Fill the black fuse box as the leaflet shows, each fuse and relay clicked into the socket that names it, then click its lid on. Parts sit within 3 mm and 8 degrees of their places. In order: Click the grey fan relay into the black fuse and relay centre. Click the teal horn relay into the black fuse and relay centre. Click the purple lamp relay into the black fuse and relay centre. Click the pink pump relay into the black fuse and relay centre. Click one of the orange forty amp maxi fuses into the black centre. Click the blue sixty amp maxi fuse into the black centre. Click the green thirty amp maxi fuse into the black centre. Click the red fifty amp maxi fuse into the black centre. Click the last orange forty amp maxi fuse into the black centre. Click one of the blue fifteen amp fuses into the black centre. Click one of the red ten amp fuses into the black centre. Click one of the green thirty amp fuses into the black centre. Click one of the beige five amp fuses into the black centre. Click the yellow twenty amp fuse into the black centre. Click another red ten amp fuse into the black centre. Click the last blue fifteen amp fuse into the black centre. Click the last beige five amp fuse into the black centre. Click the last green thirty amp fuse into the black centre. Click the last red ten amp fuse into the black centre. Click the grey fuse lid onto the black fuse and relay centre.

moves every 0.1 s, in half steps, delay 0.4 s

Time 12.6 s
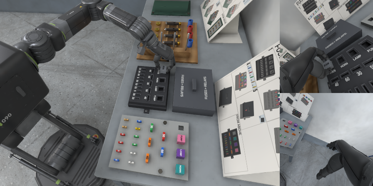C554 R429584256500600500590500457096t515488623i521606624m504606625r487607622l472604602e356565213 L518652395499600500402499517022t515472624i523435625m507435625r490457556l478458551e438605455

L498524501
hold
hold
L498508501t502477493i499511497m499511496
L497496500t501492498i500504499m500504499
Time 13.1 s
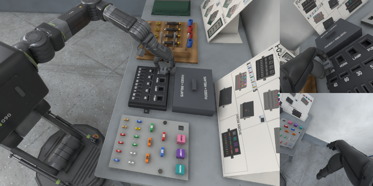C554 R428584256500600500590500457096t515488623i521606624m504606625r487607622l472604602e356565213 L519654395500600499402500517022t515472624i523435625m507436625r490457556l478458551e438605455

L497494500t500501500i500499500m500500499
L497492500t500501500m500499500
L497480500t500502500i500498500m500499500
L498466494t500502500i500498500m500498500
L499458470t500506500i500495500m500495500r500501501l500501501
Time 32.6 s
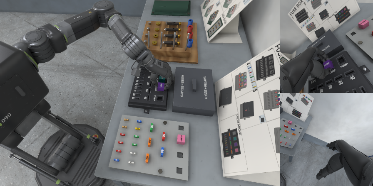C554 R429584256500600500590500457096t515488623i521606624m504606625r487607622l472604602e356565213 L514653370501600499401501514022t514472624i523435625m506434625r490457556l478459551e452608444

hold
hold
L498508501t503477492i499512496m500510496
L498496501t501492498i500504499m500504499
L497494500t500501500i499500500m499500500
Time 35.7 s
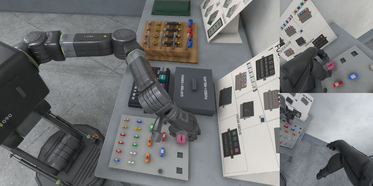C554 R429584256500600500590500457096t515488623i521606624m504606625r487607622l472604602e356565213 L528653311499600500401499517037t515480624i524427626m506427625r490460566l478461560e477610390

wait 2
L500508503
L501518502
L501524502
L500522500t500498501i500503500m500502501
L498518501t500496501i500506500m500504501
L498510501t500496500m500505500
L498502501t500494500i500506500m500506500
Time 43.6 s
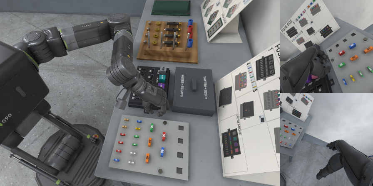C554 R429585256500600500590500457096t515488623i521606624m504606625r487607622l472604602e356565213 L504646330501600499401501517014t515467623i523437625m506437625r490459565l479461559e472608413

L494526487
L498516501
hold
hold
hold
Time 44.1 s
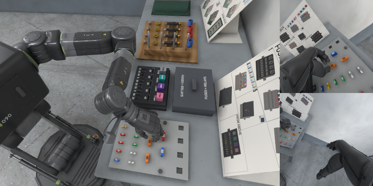C554 R429584256500600500590500457096t515488623i521606624m504606625r487607622l472604602e356565213 L499652309502600499401503517014t515467624i524438625m506438625r490460566l479461559e477611394

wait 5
L501508502
L502518503
L502524503
L501522502t500497500i500503500m500502500
L498518501t500494500i500505500m500504500
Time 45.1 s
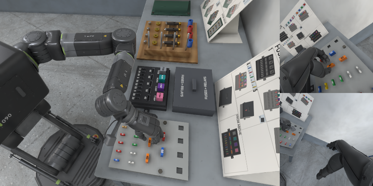C554 R429584256500600500590500457096t515488623i521606624m504606625r487607622l472604602e356565213 L498654309503600499401503517018t515470624i524437625m506437625r490460566l478461559e477612394

L497510500i500505500m500504500
L498502501499502498500t500495500i500505500m500504500
Lt500495500i500505500m500504500
Lt500499500i500506500m500504500
Lt500496499i500502499m500501500
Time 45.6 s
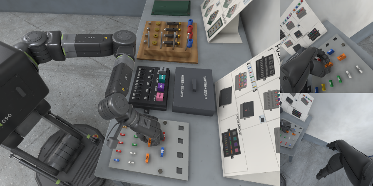C554 R429584256500600500590500457096t515488623i521606624m504606625r487607622l472604602e356565213 L499660310502600499401503517013t515467624i524439626m506439625r490460566l478461559e476615394

Lt501489496i499505498m500503498r500500498l500500499
L498494501t502481493i498507497m500506497r500500497l501500497
L498482501t502481492i498509496m499508495
L500462503t502481493i498510496m499509496r500500497l501499497
L499440506t502482493r499500497l501499497
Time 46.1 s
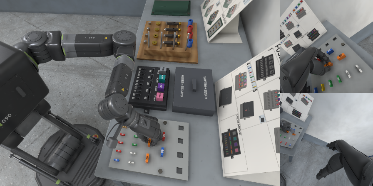C554 R429584256500600500590500457096t515488623i521606624m504606625r487607622l472604602e356565213 L499660309503600498402503518006t515465625i524444626m506443626r490460566l478461559e476615395

L500430528e501462520
L502430560r500500497l500500498e494460553
L505448590
L506470607r500499497l500500498
L507490615
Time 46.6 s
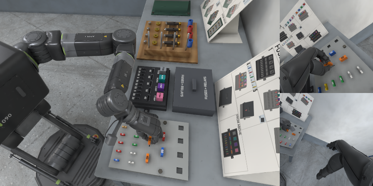C554 R429584256500600500590500457096t515488623i521606624m504606625r487607622l472604602e356565213 L499653310503600498402503518004t515462624i524444625m506443625r490460562l479460555e477612395

L508498616
L508498616r500499498l500499499
L507498615e434490601
L507498615
L508498616
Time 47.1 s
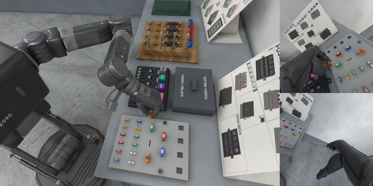C554 R429584256500600500590500457096t515488623i521606624m504606625r487607622l472604602e356565213 L501643332503600498402504518004t515462624i524444625m506443625r490459558l479460553e471607416

L508498616t503482493r499499499l500499499
L508498616
L506498613
L507500615
L506506605
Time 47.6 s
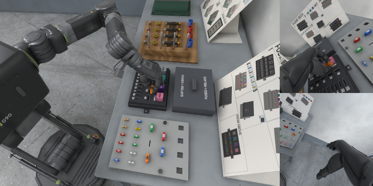C554 R429584256500600500590500457096t515488623i521606624m504606625r487607622l472604602e356565213 L503643362503600498402503518004t515462624i524444625m506443625r490458557l478459551e454606443

L504518586
L502524554
L501526524
L501520504502498499500
L499510498
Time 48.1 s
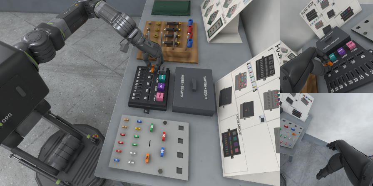C554 R429584256500600500590500457096t515488623i521606624m504606625r487607622l472604602e356565213 L506643392503600498402503518004t515462624i524444625m506443625r490457556l478458551e431603459

hold
hold
hold
hold
hold
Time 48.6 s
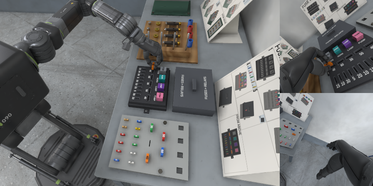C554 R429584256500600500590500457096t515488623i521606624m504606625r487607622l472604602e356565213 L506649399503600498402503517004t515462624i524444625m506443625r490457556l478458551e426602461

L499496496
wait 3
L499508498499496498500
L496518498499492498500
L496518498
L499512498
L500510500i497511496m500509496
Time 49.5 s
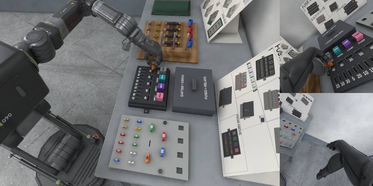C554 R429584256500600500590500457096t515488623i521606624m504606625r487607622l472604602e356565213 L506649399503600499402504517004t515462624i524444625m506443625r490457556l478458551e426602461

L497510500
L497508500
hold
hold
hold
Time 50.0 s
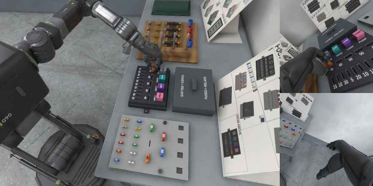C554 R429584256500600500590500457096t515488623i521606624m504606625r487607622l472604602e356565213 L506653399504600498401505514004t515462624i524444625m506443625r490457556l478458551e426602461

L498508501t503479492i498512495m499510495
L498514501t504474489i497515494m499513494
L498518501t504473488m499513493
L498522501
L498524501
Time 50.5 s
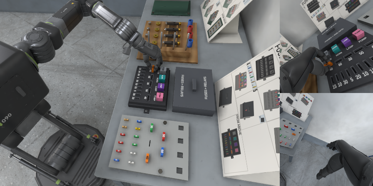C554 R429584256500600500590500457096t515488623i521606624m504606625r487607622l472604602e356565213 L506653399504600498401505514003t515462624i523444626m507443625r490457556l478458551e426602461

L498528501
hold
L497520500500500503500
hold
hold
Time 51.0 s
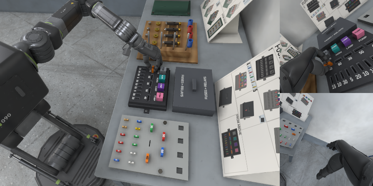C554 R428584256500600500590500457096t515488623i521606624m504606625r487607622l472604602e356565213 L506655399505600498401505514003t515462624i523444625m508444624r490457556l478458551e426602461

L499508498t502479492i498510496m498509496
L499498498t501493498i499504499m499503499
L499498498t500501500i500499500m501500500
L499496498t500501500i500499500m501499500
L499484498t500501500i500498500m501498500
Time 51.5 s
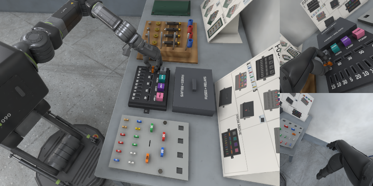C554 R428584256500600500590500457096t515488623i521606624m504606625r487607622l472604602e356565213 L506655399506600497401506513003t515462624i523445625m508444624r490457556l478458551e426602461

L499470496t500502500i500498500m500498500
L499452483t500505499i500494499m500495499r500501501l500501501
L500446464t500505500i500495500m499496500r501503503
L502460435i500496500m498497501r500502506l500501504
L503480408m498499501l501503505
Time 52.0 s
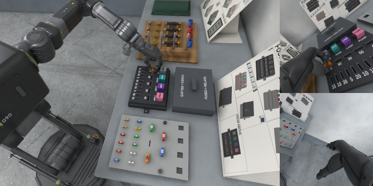C554 R429584256500600500590500457096t515488623i521606624m504606625r487607622l472604602e356565213 L506654399504600498401504514008t515465624i524442626m509442625r490457556l478458551e426602461

L505492391r500500503l501501506
L504498389501502502500r500500502l501500503e591512441
L504500389t500499500r500500502l500499503e587506433
L504498392r500500502l500500502
L503500391r500500502
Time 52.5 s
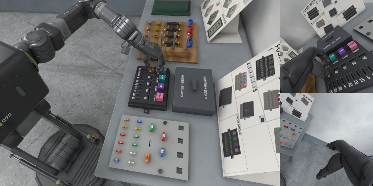C554 R429584256500600500590500457096t515488623i521606624m504606625r487607622l472604602e356565213 L507645386504600497401504514018t515470624i523437626m507437625r490460561l478460554e436604456

L503500391r500500502
L501500389500502500500r500500502
L503500391e559502404
L502500393e551498403
L502498393500502497500e544498398
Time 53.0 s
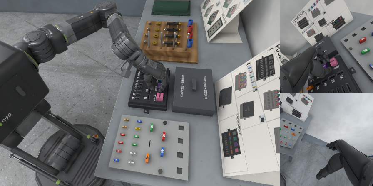C554 R429584256500600500590500457096t515488623i521606624m504606625r487607622l472604602e356565213 L508645358503600498401503514018t515470625i523437626m506437625r490460564l478461559e458607438

L501498392e536502397
L503500391500502500500e529502395
L504504392e522502396
L503510398e514504402
L502522419499502498500
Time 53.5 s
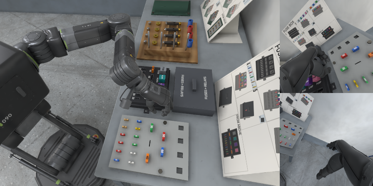C554 R429584256500600500590500457096t515488623i521606624m504606625r487607622l472604602e356565213 L509645330503600498401503516017t515469625i523437626m506437625r490460566l478461559e473608413

L499534444
L499536473
L499526493
L500514503
hold
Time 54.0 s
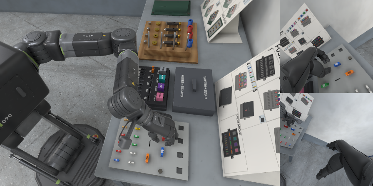C554 R429584256500600500590500457096t515488623i521606624m504606625r487607622l472604602e356565213 L510648303503600499401503517017t515469625i523437626m506437625r490460566l478461559e478609387

hold
hold
hold
L500498503
L499498506
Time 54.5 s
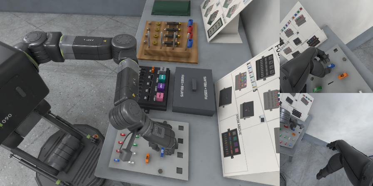C554 R429584256500600500590500457096t515488623i521606624m504606625r487607622l472604602e356565213 L510654299503600498402503517017t515469625i523437626m506437625r490460566l478461559e477612384

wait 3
L498508501
L500518500
L500524500
L498522501t500497500i500503500m500503500
L498516501t500495500i500506500m500505500
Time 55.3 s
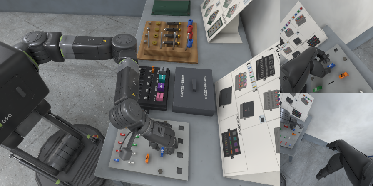C554 R429584256500600500590500457096t515488623i521606624m504606625r487607622l472604602e356565213 L510654300503600498402503517017t515469625i523437626m506437625r490460566l478461559e477612385

L500510503t500495500m500505500
L500504503t500495500i500506500m500505500
Lt500495500i500506500m500505500
Lt500500499i500503500m500503500
Lt501493497i499504498m500503498r500500499
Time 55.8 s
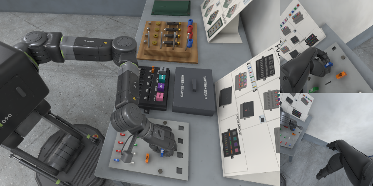C554 R429584256500600500590500457096t515488623i521606624m504606625r487607622l472604602e356565213 L510659300503600498402503517013t515467625i524439626m506439625r490460566l478461559e477615384

Lt502485495i498506497m499505497r500500497l501500498
L498492501t502479493i498508496m499507496
L498480501r500500497l501499497
L498462504i499510496m500508496r500500497e503476500
L498442507t502482493l501500498
